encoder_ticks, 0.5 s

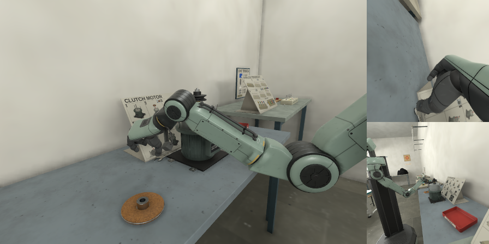R joints -100 36 86 -23 -71 -16, 37 746 88, 48 28 -83, -26 95 16, 41, tips 19 14 149, 19 95 150, 8 52 89, -13 48 80. Torso joints 456. Base. Camera -434 366 337, 88 42 -24, 42 -91 -4
905,2453,3028,1787,1244,1862,41,19,14,149,19,95,150,8,52,89,-13,48,80,456,0,0,2048

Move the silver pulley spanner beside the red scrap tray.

1003,2447,3020,1945,1274,1585,26,19,22,149,20,88,150,8,52,90,-13,49,80,456,0,0,2048
